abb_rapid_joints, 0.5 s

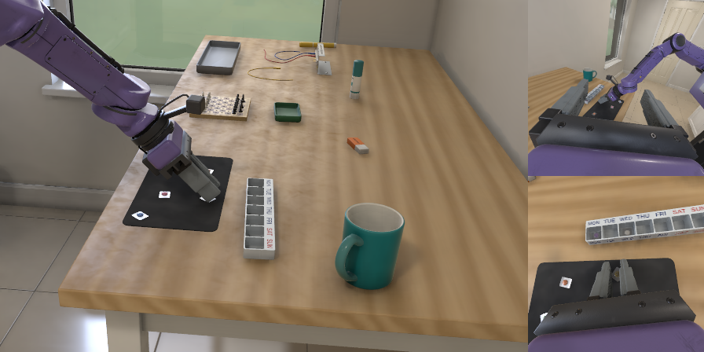R joints 111 -12 36 73 67 45 89, 645 40 22, 66 0 -75, 0 -100 0, 18. L joints 156 75 15 91 36 -82 103, 516 326 301, 27 -96 -7, -96 -27 -2, 94. Torso joints 670. Camera 641 -847 499, 9 89 -45, 100 -8 6
T_ROB_R: MoveAbsJ [110.9,-12.4,36.4,73.0,66.9,45.2,88.9], vmax, fine, tool0;
T_ROB_R: g_MoveTo 17.7;
T_ROB_L: MoveAbsJ [156.2,75.4,14.5,91.2,36.3,-82.1,103.1], vmax, fine, tool0;
T_ROB_L: g_MoveTo 94.0;
Set_torso [670.1];

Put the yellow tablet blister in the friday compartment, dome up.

T_ROB_R: MoveAbsJ [110.6,-12.3,36.4,72.9,66.4,44.8,89.6], vmax, fine, tool0;
T_ROB_R: g_MoveTo 9.5;
T_ROB_L: MoveAbsJ [155.5,75.1,14.9,90.9,36.8,-82.3,102.9], vmax, fine, tool0;
